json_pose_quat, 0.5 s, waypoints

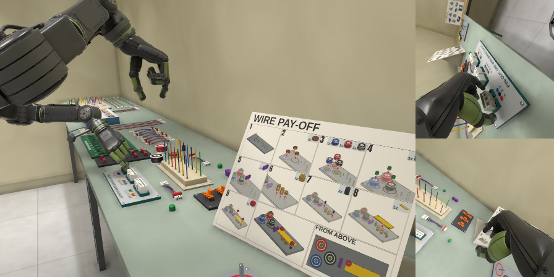R 501 -194 328, 1 0 -100, 100 0 1, 20, tips 15 22 124, 15 71 125, 7 44 74, -10 40 66, -21 40 59. L 489 210 39, 50 -1 -87, 2 100 -1, 40, tips 15 -9 124, 15 -84 125, 6 -44 74, -10 -40 66, -22 -39 60. Base. Camera 266 -1018 424, 40 88 -24, 90 -42 -5
{"right": {"position": [0.501, -0.194, 0.328], "rotation": [0.003, 0.706, 0.709, 0.004], "gripper": 0.020, "thumb": [0.015, 0.022, 0.124], "index": [0.015, 0.071, 0.125], "middle": [0.007, 0.044, 0.074], "ring": [-0.010, 0.040, 0.066], "little": [-0.021, 0.040, 0.059]}, "left": {"position": [0.489, 0.210, 0.039], "rotation": [0.258, 0.008, 0.966, -0.005], "gripper": 0.040, "thumb": [0.015, -0.009, 0.124], "index": [0.015, -0.084, 0.125], "middle": [0.006, -0.044, 0.074], "ring": [-0.010, -0.040, 0.066], "little": [-0.022, -0.039, 0.060]}, "base": [0.000, 0.000, 0.000]}

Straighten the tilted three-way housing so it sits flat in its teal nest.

{"right": {"position": [0.501, -0.195, 0.328], "thumb": [0.015, 0.021, 0.124], "index": [0.015, 0.072, 0.125], "middle": [0.007, 0.043, 0.074], "little": [-0.022, 0.040, 0.058]}, "left": {"position": [0.489, 0.210, 0.040], "gripper": 0.031, "thumb": [0.015, -0.015, 0.124], "index": [0.015, -0.078, 0.125], "middle": [0.006, -0.043, 0.074], "ring": [-0.010, -0.040, 0.067], "little": [-0.021, -0.039, 0.059]}}
